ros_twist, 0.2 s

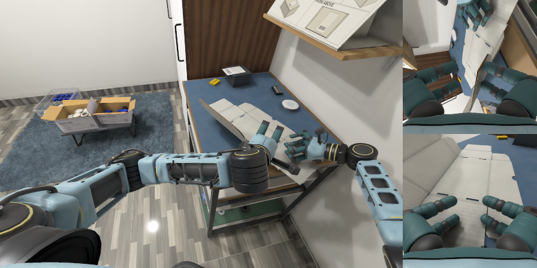R 644 -138 34, 32 85 -41, 93 -36 0, 36, tips 19 -26 111, 19 26 110, -19 26 111, -19 -26 111. L 495 -41 161, 83 -19 -52, -50 12 -86, 36, tips 19 27 111, 19 -26 110, -19 -26 110, -19 26 111. Base. Head 20 47. Camera 125 27 549, 64 23 -73, 34 -94 0

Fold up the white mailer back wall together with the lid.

right_twist: {linear: {x: 0.000, y: 0.000, z: 0.000}, angular: {x: 0.00, y: 0.00, z: 0.00}}
right_gripper: {position: 0.036}
right_thumb: {thumb_x: 0.000, thumb_y: 0.000, thumb_z: 0.000}
right_index: {index_x: 0.000, index_y: 0.000, index_z: 0.000}
right_middle: {middle_x: 0.000, middle_y: 0.000, middle_z: 0.000}
right_ring: {ring_x: 0.000, ring_y: 0.000, ring_z: 0.000}
left_twist: {linear: {x: 0.116, y: -0.089, z: 0.093}, angular: {x: -0.14, y: -0.57, z: -0.27}}
left_gripper: {position: 0.036}
left_thumb: {thumb_x: 0.000, thumb_y: 0.000, thumb_z: 0.000}
left_index: {index_x: 0.000, index_y: 0.000, index_z: 0.000}
left_middle: {middle_x: 0.000, middle_y: 0.000, middle_z: 0.000}
left_ring: {ring_x: 0.000, ring_y: 0.000, ring_z: 0.000}
cmd_vel: {linear: {x: 0.000, y: 0.000}, angular: {z: 0.00}}
head: {pan: 0.00, tilt: 0.00}
